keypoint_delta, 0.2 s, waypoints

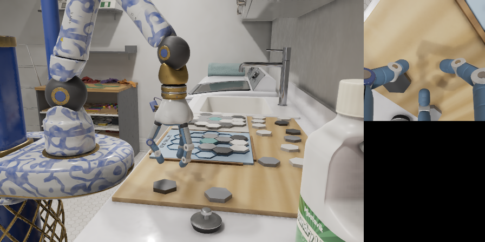R -18 266 701, 0 100 0, 99 0 12, 49, tips 0 -33 147, 29 16 147, -28 16 146. Base. Camera 328, 0 24 97, 100 0 0

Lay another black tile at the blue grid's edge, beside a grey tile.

R488504458496500500504500501t500500500i500500500m500500500 B500500500
